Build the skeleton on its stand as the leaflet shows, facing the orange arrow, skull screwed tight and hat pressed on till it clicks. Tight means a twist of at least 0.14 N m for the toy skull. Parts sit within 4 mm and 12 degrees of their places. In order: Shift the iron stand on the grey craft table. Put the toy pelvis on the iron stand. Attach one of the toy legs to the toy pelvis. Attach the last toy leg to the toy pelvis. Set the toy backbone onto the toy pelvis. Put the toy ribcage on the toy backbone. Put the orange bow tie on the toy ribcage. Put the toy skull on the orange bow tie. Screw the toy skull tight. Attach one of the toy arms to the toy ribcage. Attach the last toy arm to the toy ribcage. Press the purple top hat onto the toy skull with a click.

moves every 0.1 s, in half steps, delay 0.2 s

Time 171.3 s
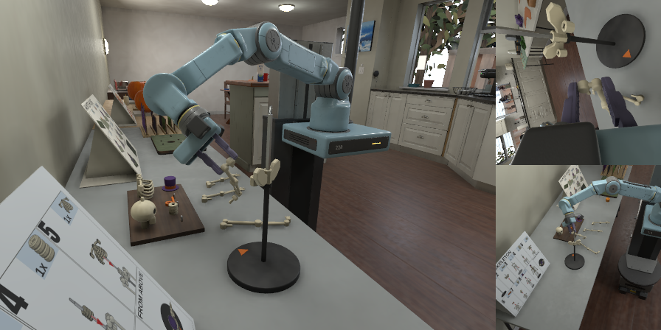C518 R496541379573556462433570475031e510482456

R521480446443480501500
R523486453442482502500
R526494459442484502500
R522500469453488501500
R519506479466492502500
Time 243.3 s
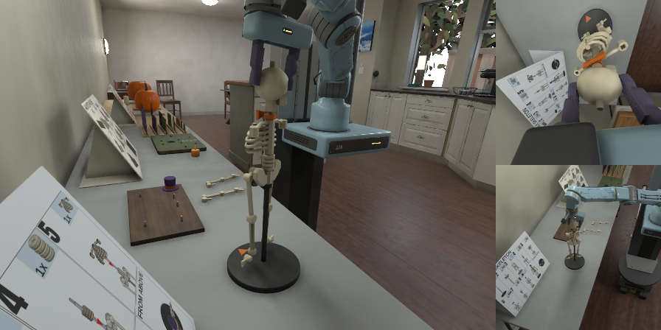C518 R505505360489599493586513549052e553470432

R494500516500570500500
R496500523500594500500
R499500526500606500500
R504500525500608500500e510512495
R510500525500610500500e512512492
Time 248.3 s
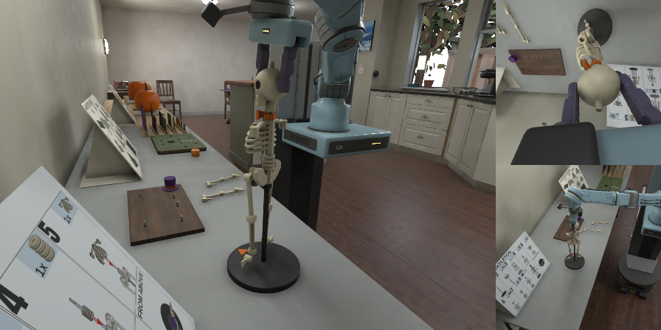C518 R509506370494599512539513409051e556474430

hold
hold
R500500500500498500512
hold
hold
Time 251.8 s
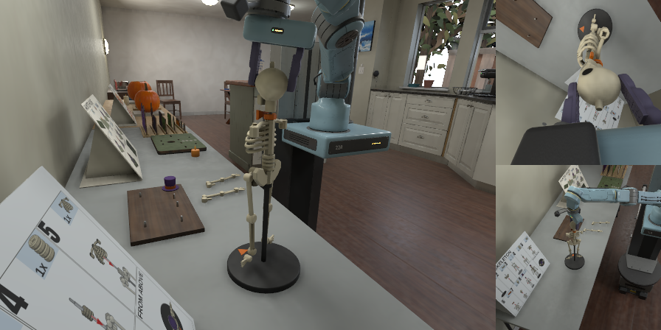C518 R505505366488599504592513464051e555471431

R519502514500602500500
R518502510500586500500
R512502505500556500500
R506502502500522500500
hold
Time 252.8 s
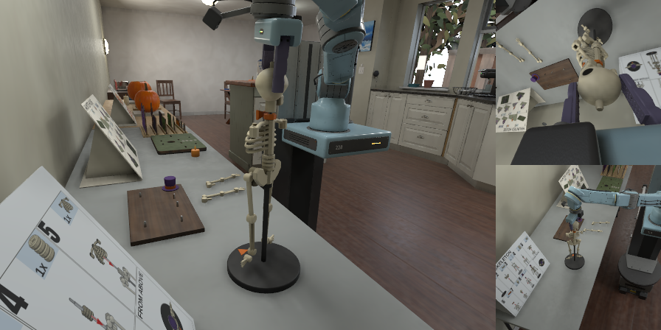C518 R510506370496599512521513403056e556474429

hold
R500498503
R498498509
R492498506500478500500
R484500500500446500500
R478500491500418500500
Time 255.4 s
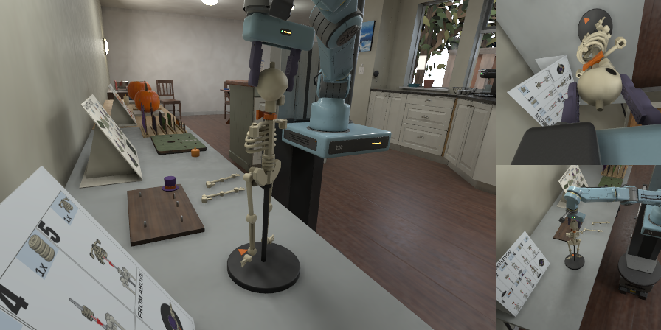C518 R505506361487599496595514529050e554470432

R509500526500612500500e512510492
R514500523500612500500e508514491
R517500520499610499500
R521500516499600499500
R520500510500588500500
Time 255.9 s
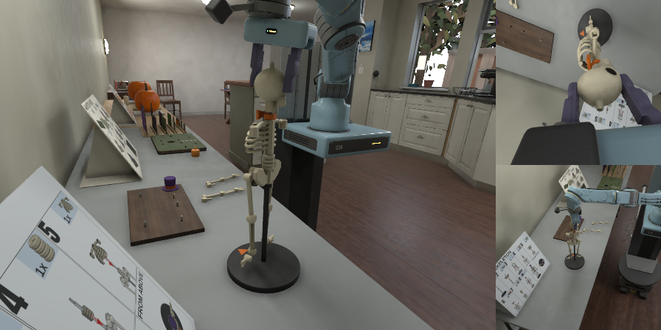C518 R506506368491599509569513429050e557473430

R513500503500556500500
R506500502500522500500
hold
hold
R500500500500498500512
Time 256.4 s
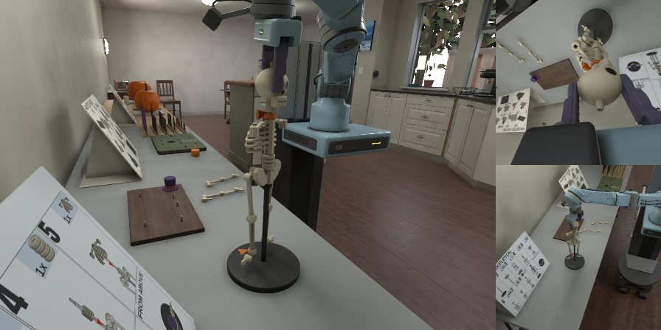C518 R510506370497599512521513403050e557474429

hold
hold
hold
hold
R500498503
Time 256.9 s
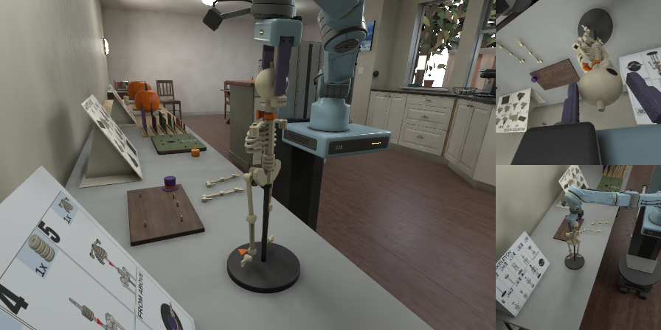C518 R510506370497599512521513403062e557474429

R499498507
R493498505500478500500
R484500500500446500500
R478500491500418500500
R476500484500398500500
R479500479500390500500
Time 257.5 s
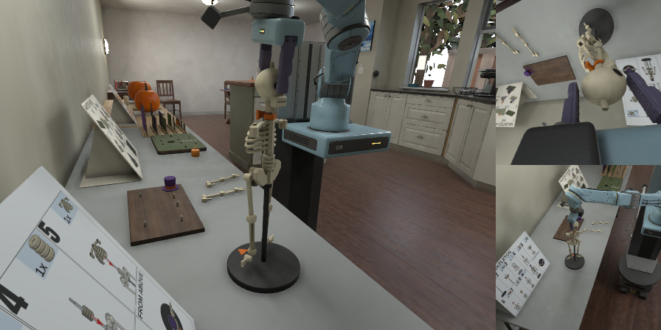C518 R508505371494599511539513409062e559472429

R484500473500388500500
R490500469500390500500
R495500469500390500500
R501500472500398500500
R507500477500414500500
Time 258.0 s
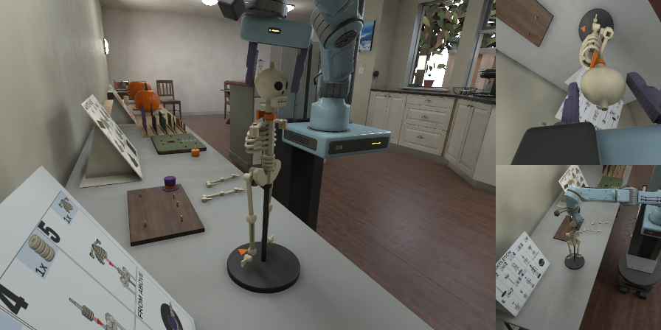C518 R503505364487599500599513495062e552472432

R508502488500446500500
R510502501500478500460
R510500504500496500460
R504498501500500500460
R500500500
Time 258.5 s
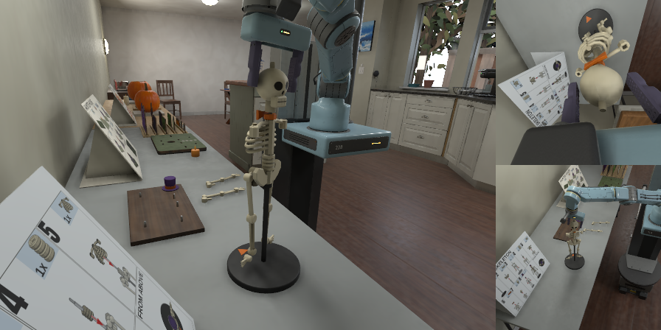C518 R505506360488599493587513547062e553470432

hold
hold
R501500501500500500460
R501500501500500500490
R500500500500502500490
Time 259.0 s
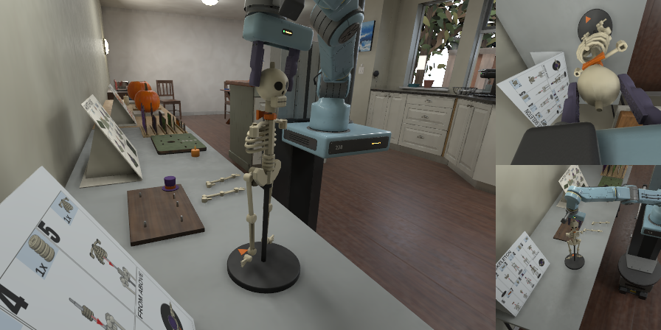C518 R505506361488599493587514547051e554469432

R499500504500524500490
R498500511500556500500
R497500519500584500500
R500500521500600500500
R504500525500608500500e506514490
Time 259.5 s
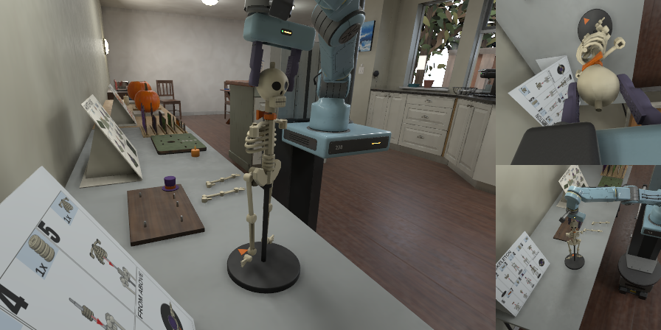C518 R505506362487599496595514528050e555469432

R509500524499612499500e507514493
R513500522499612499500e505512494
R518500519499610499500
R519500514499602499500
R519500509499588499500
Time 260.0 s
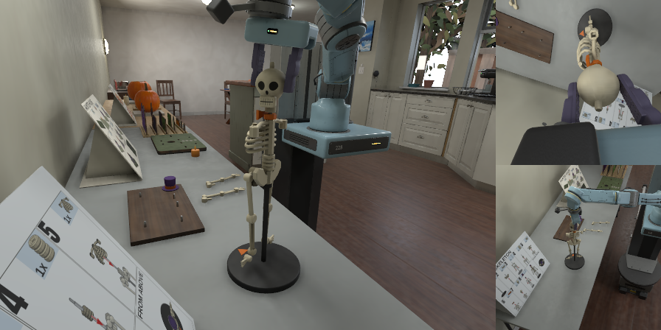C518 R506506368490599508575513435050e556473430

R513500503499556499500
R504500501499522499500
hold
hold
R500500500499498499512
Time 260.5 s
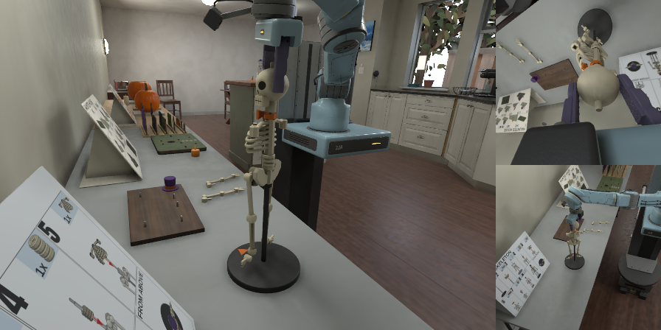C518 R510506370497599512520513403050e557474429

hold
hold
hold
R499500501500500500500
R498500506
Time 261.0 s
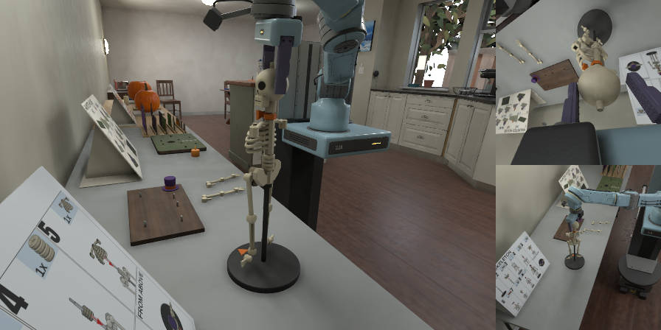C518 R510506370497599512521512403062e557474429

R495500509500490500500
R489498504500462500500
R481498494500430500500
R477500487500406500500
R479502481500394500500
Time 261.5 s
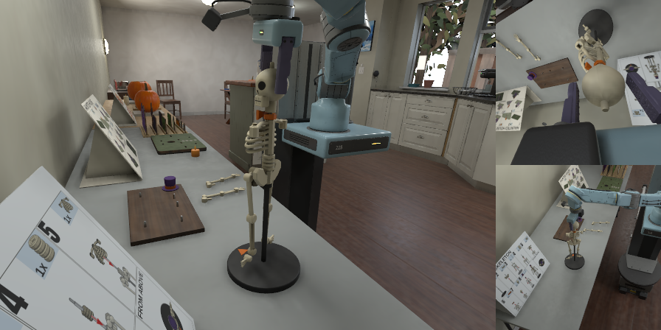C518 R509506371496599511533512406062e559473429

R482500476500388500500
R486498471500388500500
R491498471499390501500
R500500470499392501500
R506500476500406500500
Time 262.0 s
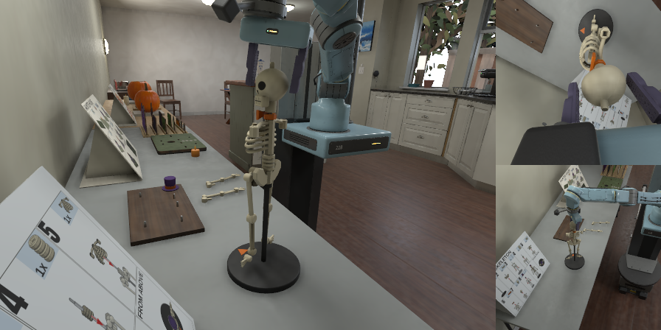C518 R504506366488599503596512474062e553472431

R506502481500428500500
R508500491500462500500
R507500501500488500460
R504500504500498500460
R501500501500500500460
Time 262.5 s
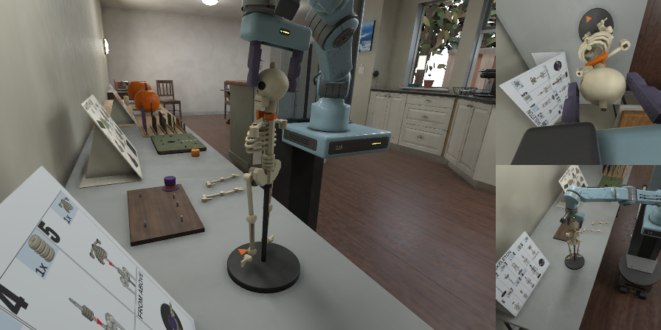C518 R505506360488599493587513547062e553471432

hold
hold
R501500501500502500460
R501500501500502500490
R501500499500500500490
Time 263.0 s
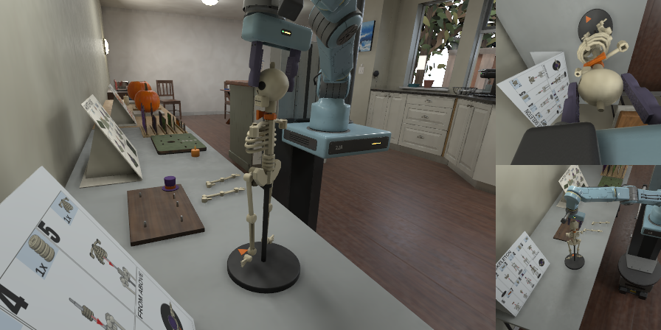C518 R505506360488599493587513547054e553470432

R500500500500508500490
R498500509500538500500
R497500516500570500500
R497500521500594500500
R502500525500608500500
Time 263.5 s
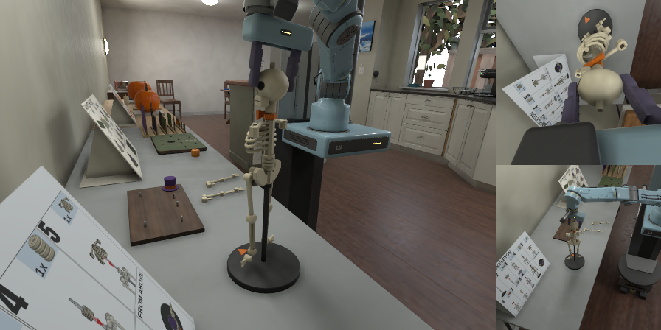C518 R505506361488599495592513536053e554470432

R507500525500610500500
R511500523500612500500
R517500520500610500500e507514493
R519500517499608499500e508512491
R519500512499594499500e507508493
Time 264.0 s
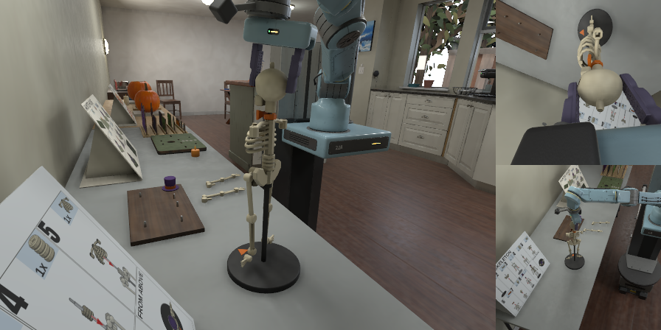C518 R506506368489599507581513443053e556472430

R516500506500574500500
R509500502500538500500
R501500501
hold
hold
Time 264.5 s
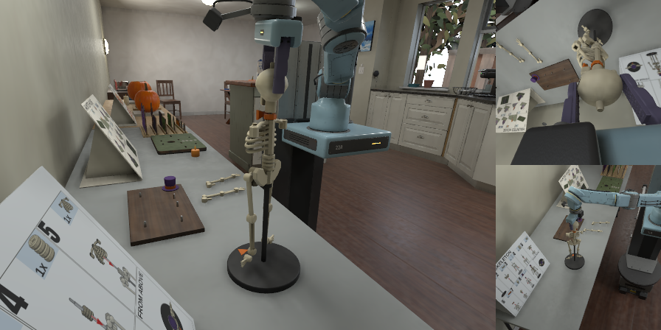C518 R510506370497599512520513403053e557474429

R499500501499500499510
R499500501499500499509
R500500500
hold
R500500500
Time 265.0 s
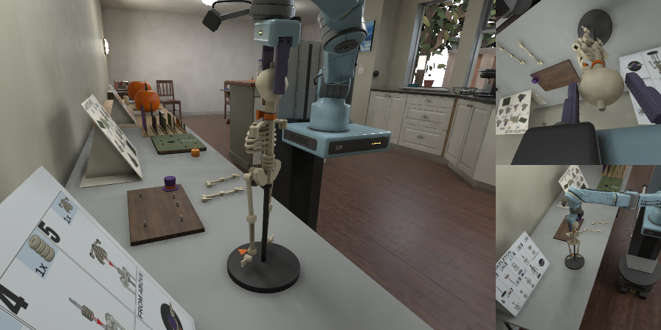C518 R510506371498599512520512403063e557474429

R499500504
R496498507501490501500
R490498502501462501500
R481500494500432500500
R477500487500408500500
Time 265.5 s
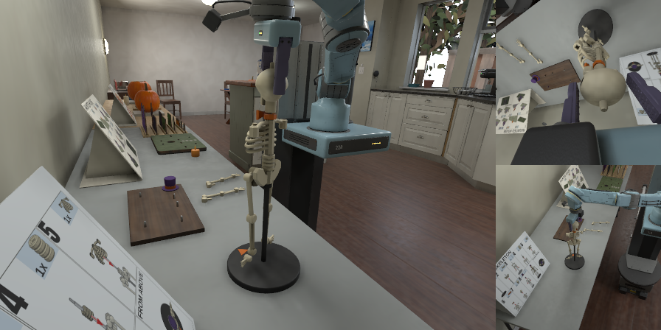C518 R510506371497599512523513403063e559473429

R476500482500394500500
R482500476500390500500
R487500472500390500500
R494498471500390500500
R498498472500394500500
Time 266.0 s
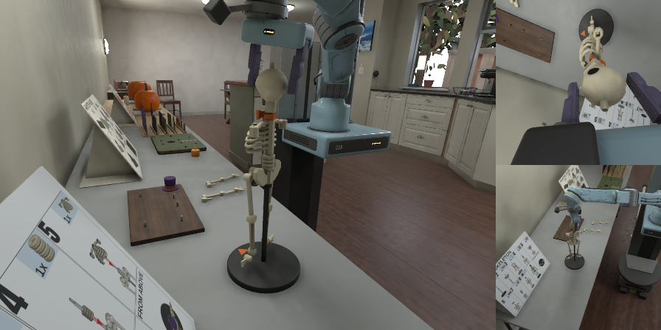C518 R504506367488599506588513454063e555472431

R501500474500408500500
R507500480500426500500
R509502492500462500500
R511500502500488500460
R507502504500500500460
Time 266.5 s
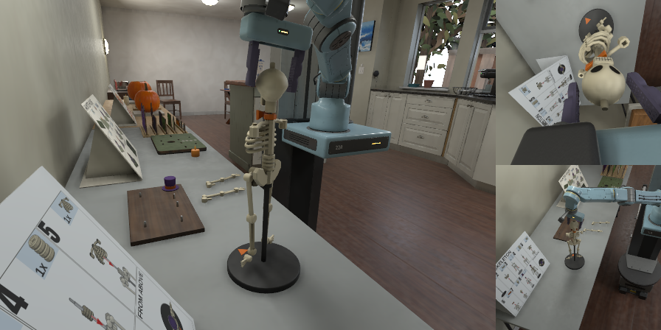C518 R504506360488599495590513541063e550473432

R501500501500502500460
R500500500500502500460
R500500500500500500490
R500500500500500500490
R499500501500510500490
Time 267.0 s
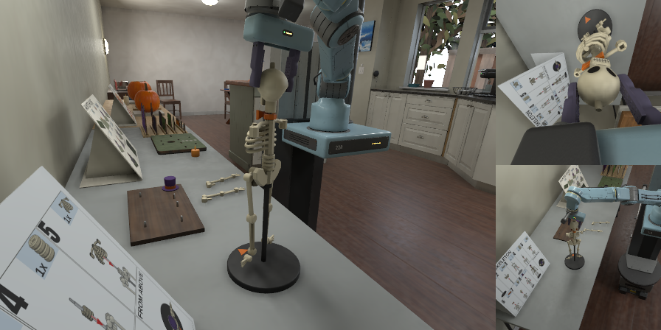C518 R505506361488599494588514545050e554470432

R498500509500540500500
R497500516500570500500
R497500521500594500500
R500500524500606500500
R506500524500608500500
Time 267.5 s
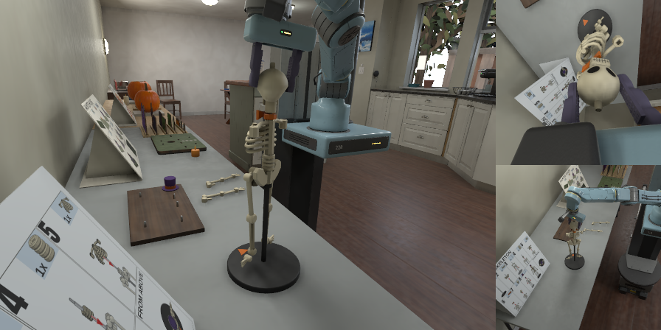C518 R505506362487599497597513519050e555470431

R511500523500610500500
R517500520500612500500
R518500516500606500500
R519500512499592499500
R516500506500572500500
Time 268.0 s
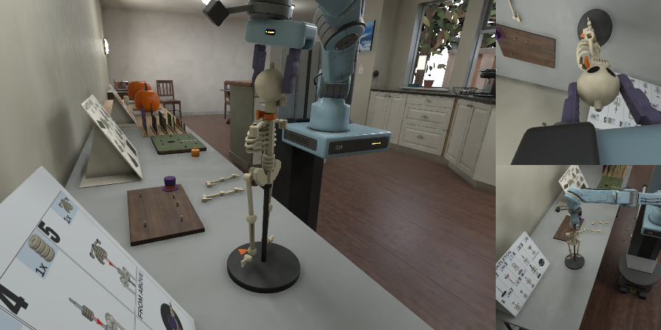C518 R507506369492599510558513420050e555473430

R509500502500538500500
R501500501499510499500
hold
hold
R500500500500498500513
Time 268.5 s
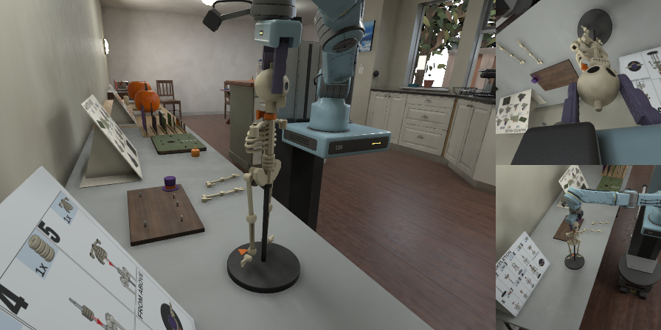C518 R510506370497599512519513403050e556474430

hold
hold
hold
Re503504497
R499498507
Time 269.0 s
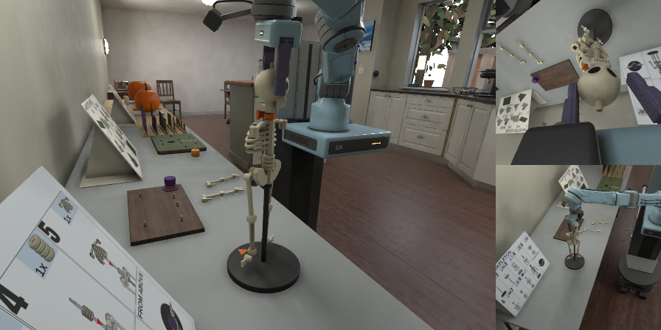C518 R510506370497599512520513403063e556474430

R496498510500492500500
R490498505500462500500
R480500496500432500500
R477500487500408500500
R476500482500394500500
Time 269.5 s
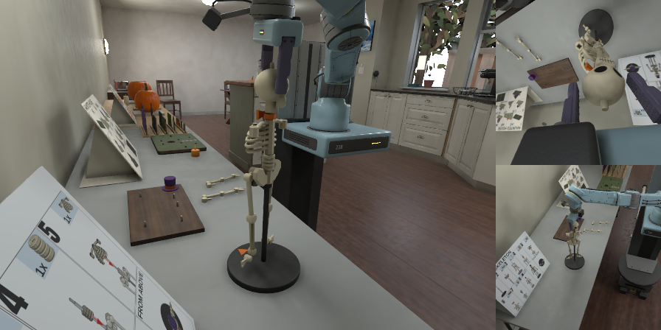C518 R509506371496599512532513406063e559472429

R482500476500390500500
R487500472500390500500
R493500472500390500500
R498500472500394500500
R501500474500408500500
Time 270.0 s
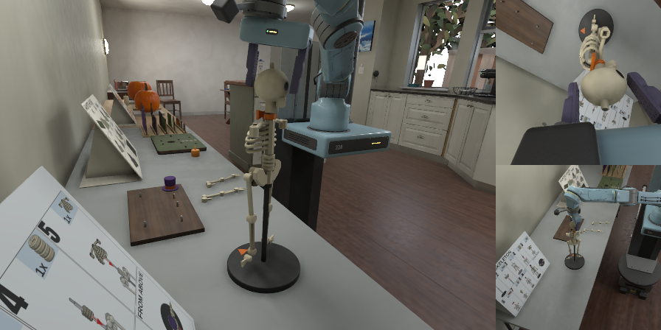C518 R504506366487599503595513473063e554472431

R507500480500428500500
R508500491500462500500
R508500499500488500460
R506502502500498500460
R503500503500502500460
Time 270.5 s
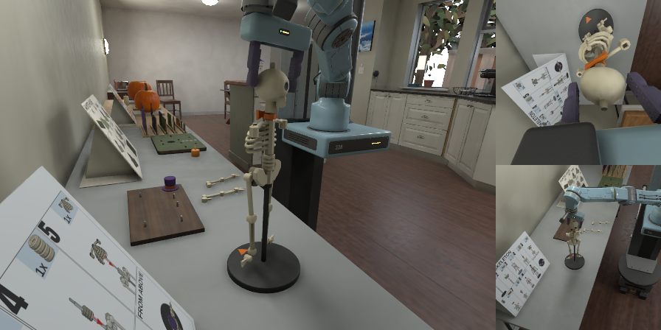C518 R504506360488599494589513544063e551472432

R500500500500502500460
R500500500500500500490
R500500500500500500490
R499500501500510500490
R496500510500540500500
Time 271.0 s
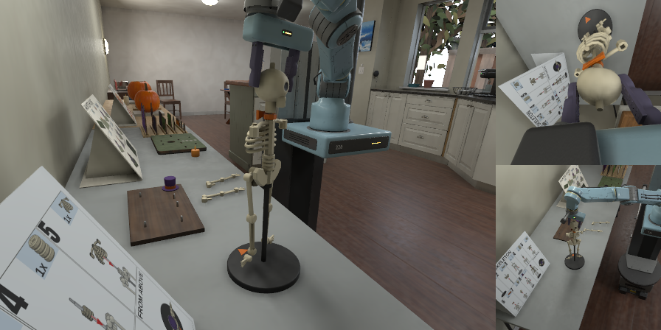C518 R505506360488599494588513545051e553470432

R495500517500570500500
R497500521500592500500
R502500525500604500500e507514493
R507500525500610500500e509512492
R511500523500610500500e508508497
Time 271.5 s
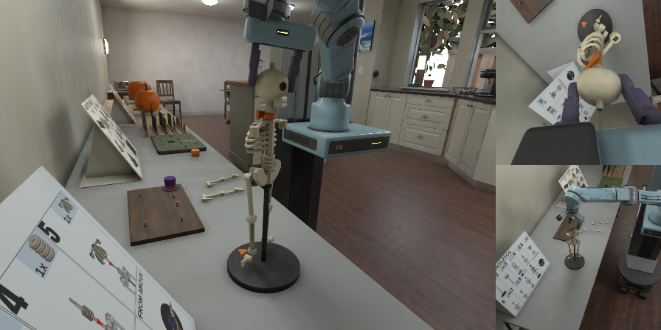C518 R504506363487599500599513500050e555471431

R515500522500612500500e507510495
R519500517500606500500
R519500512500594500500
R517500507500574500500
R510500504500540500500
